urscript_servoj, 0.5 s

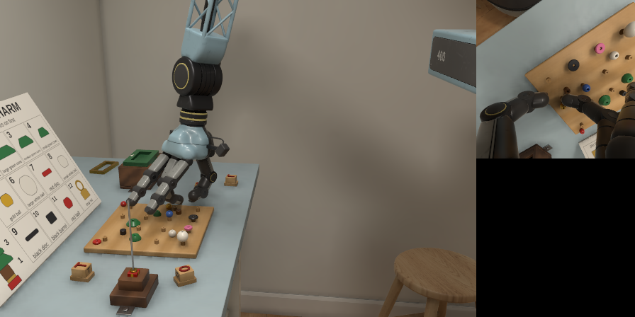R joints 27 59 4 107 23 12 -98, 642 -211 833, 11 11 -99, 62 77 15, 21, tips 0 -23 158, 30 125 156, 0 21 160, -30 125 156. Torso joints 679. Base. Camera 482 778 1261, 4 -95 -31, -100 -4 0
servoj([0.4764, 1.0230, 0.0778, 1.8726, 0.3934, 0.2130, -1.7162])
rq_move(221)
set_thumb([0.000, -0.023, 0.158])
set_index([0.030, 0.125, 0.156])
set_middle([0.000, 0.021, 0.160])
set_ring([-0.030, 0.125, 0.156])
set_torso([0.679])
set_base([0.000, 0.000, 0.0000])

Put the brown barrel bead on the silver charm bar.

servoj([0.4141, 1.0145, 0.0500, 1.9161, 0.5670, 0.0967, -1.4848])
set_index([0.030, 0.125, 0.157])
set_ring([-0.030, 0.125, 0.157])
set_base([0.000, 0.000, 0.0005])
